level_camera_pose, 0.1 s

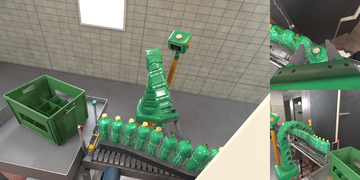R 291 661 487, 28 57 -77, -94 0 -34, 61. Camera 975, 6 60 80, 99 -10 0
R573665372528557423406500466061

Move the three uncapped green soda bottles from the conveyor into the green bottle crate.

R573665372528556422406500466021
